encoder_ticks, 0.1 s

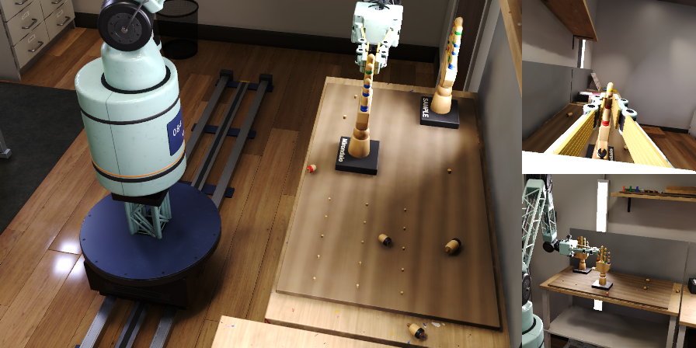R joints -17 43 116 -73 96 -19, 683 -136 254, -1 -100 -1, -100 1 0, 16. Torso joints 12. Base. Camera 690 -1370 917, -16 75 -64, 98 21 0
1853,2542,3369,1214,3137,1826,16,12,0,0,2048

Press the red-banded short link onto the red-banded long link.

1853,2541,3369,1214,3135,1825,29,12,0,0,2048
